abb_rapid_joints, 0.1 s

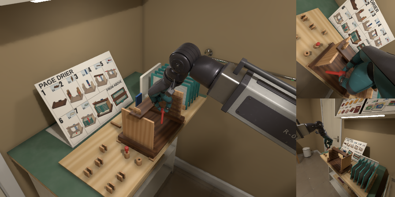R joints -9 107 30 -10 -82 -5, 601 60 240, -17 -23 -96, 97 14 -21, 0, tips 16 39 121, 16 65 122, 7 32 73, -8 28 66, -17 31 57. Torso joints 661. Base. Camera 250 539 695, 54 -61 -57, -74 -67 2
MoveAbsJ [-8.8,106.7,30.0,-9.6,-81.6,-5.4], vmax, fine, tool0;
g_MoveTo 0.0;
Set_thumb [15.5,39.5,120.8];
Set_index [15.7,64.9,122.3];
Set_middle [6.6,31.8,73.0];
Set_ring [-7.7,28.5,65.5];
Set_little [-16.7,30.8,57.0];
Set_torso [661.1];
Set_base [0.0,0.0,0.0];

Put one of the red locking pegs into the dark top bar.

MoveAbsJ [2.9,107.1,57.8,3.4,-82.3,-10.5], vmax, fine, tool0;
g_MoveTo 0.2;
Set_thumb [16.4,49.6,117.0];
Set_index [17.1,55.0,120.0];
Set_middle [6.6,31.8,71.8];
Set_ring [-8.2,28.4,63.7];
Set_little [-16.3,30.5,58.0];
Set_base [-0.1,-0.1,0.0];
